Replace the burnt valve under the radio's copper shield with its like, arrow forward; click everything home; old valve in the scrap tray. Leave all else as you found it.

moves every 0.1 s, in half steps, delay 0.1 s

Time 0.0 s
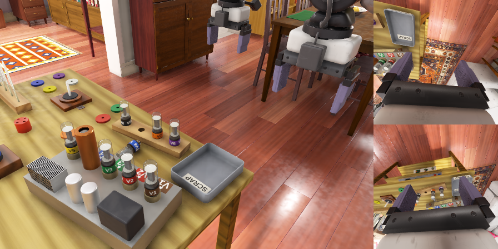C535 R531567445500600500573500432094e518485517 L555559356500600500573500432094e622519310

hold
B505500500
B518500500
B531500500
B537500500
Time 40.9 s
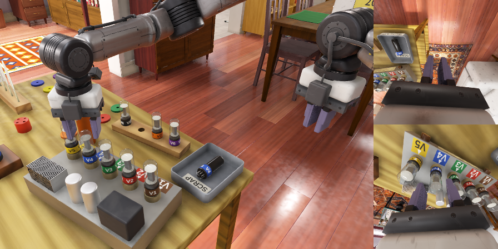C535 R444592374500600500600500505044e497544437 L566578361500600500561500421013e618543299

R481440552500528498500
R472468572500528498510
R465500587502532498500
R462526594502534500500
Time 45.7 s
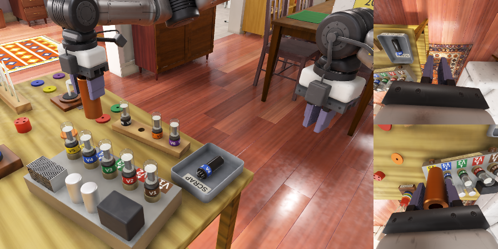C535 R446577390499600500585500447041e496542456 L566578361500600500561500421013e618543299

R498476417
R487494435
R488510464
R495518485
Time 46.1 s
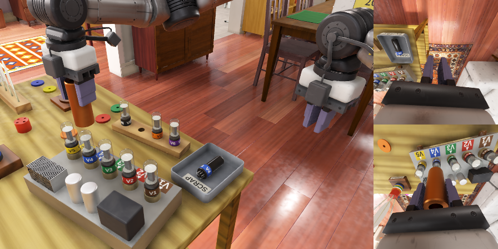C535 R445573374500600500585500447041e495539439 L566578361500600500561500421013e618543299

R498522498
R500520500
R500512500
hold
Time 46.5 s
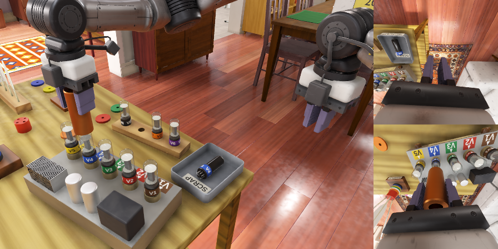C535 R445577373500600500585500447041e496540437 L566578361500600500561500421013e618543299

hold
R500516500
R500534500
R500552500
R500562500
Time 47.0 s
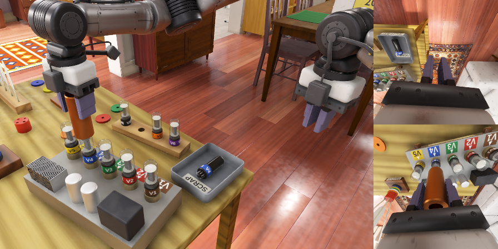C535 R445581373500600500585500447041e496542437 L566578361500600500561500421013e618543299

R500568500
R500564500
R500552500
R500538500
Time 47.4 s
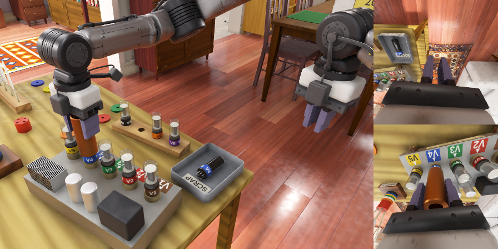C535 R445594373500600500585500447041e499546435 L566578361500600500561500421013e618543299

R500526500
R500522500
R500520500
R502520500
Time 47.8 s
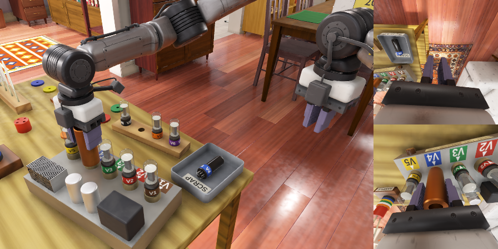C535 R445600373500600500585500447041e500548434 L566578361500600500561500421013e618543299

R503522504
R505526507
R508534509
R510542510e503510508
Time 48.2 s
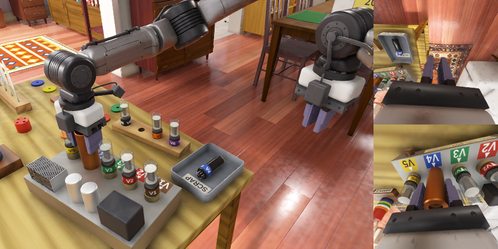C535 R445603373500600500585500447041e500549433 L566578361500600500561500421013e618543299

hold
hold
hold
R508532509
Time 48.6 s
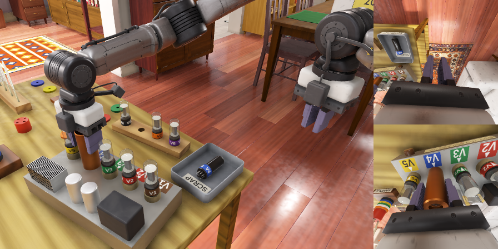C535 R445603373500600499585500447041e500549434 L566578361500600500561500421013e618543299

R505520505
R502508502
R500500500502500500514
R498498500
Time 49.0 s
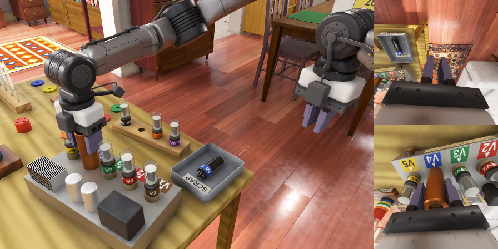C535 R445603373500600499585500447041e500549434 L566579361500600500561500421013e618543299

hold
hold
R500498500
hold
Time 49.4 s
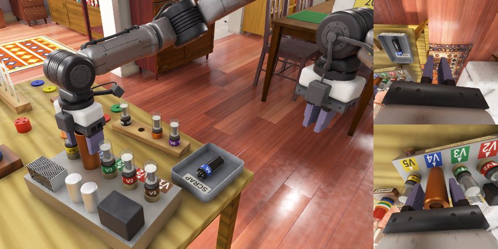C535 R444602373500600500585500447055e500548433 L566578361500600500561500421013e618543299

hold
hold
R500486500
R500468500
R500444500
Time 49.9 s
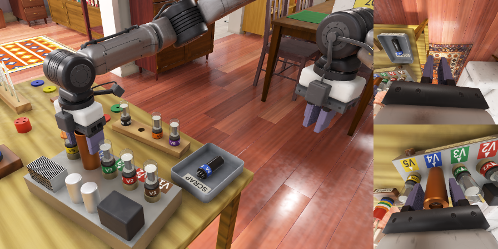C535 R445602373500600500585500447055e500548433 L566578361500600500561500421013e618543299

R500426502
R506416509
R512418520
R523434537
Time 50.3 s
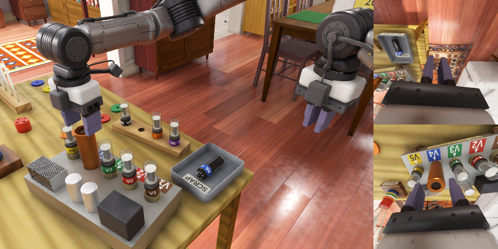C535 R445587374499600500585501447055e497544437 L566578361500600500561500421013e618543299

R529452548
R528470544
R520482531
R511494514
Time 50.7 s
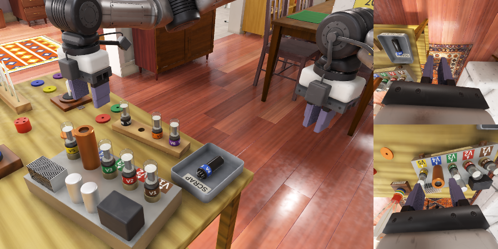C535 R450576382499600500585501447055e496542449 L566578361500600500561500421013e618543299

hold
hold
hold
R500500500
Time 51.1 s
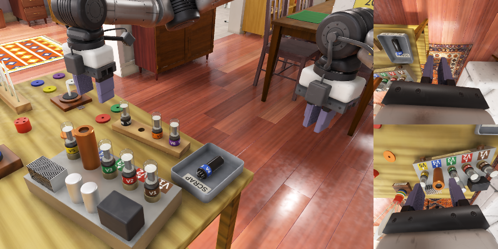C535 R451575384500600500585500447055e496543451 L566578361500600500561500421013e618543299

hold
hold
hold
hold
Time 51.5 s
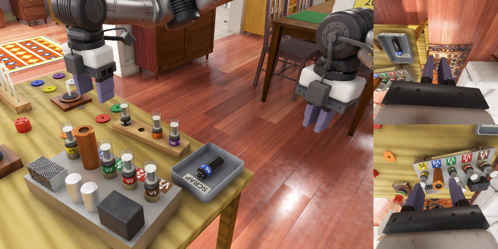C535 R451575384500600500585500447055e496543451 L566578361500600500561500421013e618543299

hold
hold
hold
hold
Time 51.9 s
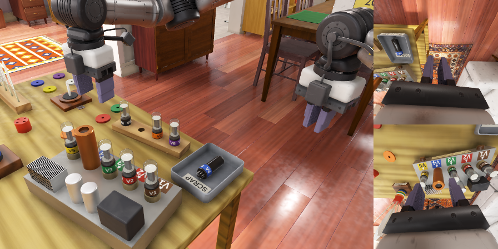C535 R451575384500600500585500447055e496543451 L566578361500600500561500421013e618543299

done
